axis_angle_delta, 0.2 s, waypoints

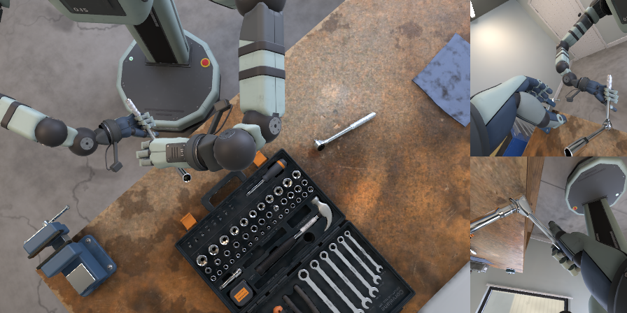R 382 164 86, -30 95 7, -40 -6 -91, 0, tips 53 81 66, 19 37 49, 4 36 43, -10 35 39. L 487 223 297, -5 -32 -95, -12 94 -31, 48, tips 12 -9 105, 18 -70 105, 3 -69 105, -11 -70 102. Camera 568 378 984, -11 -1 -99, -6 100 0

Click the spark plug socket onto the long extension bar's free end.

right position: 0.0 -0.1 -0.1; rotation: 0.72 -0.68 0.15 10.3; thumb: 0.1 -0.1 0.1; index: 0.0 0.1 -0.3; middle: 0.0 0.3 0.1; ring: 0.0 0.2 0.0
left position: 0.2 -1.7 1.2; rotation: -0.51 -0.17 -0.84 3.0; gripper: 4.8; thumb: 0.0 0.1 0.0; index: 0.0 0.0 0.0; middle: 0.0 0.0 0.0; ring: 0.1 -0.1 0.0
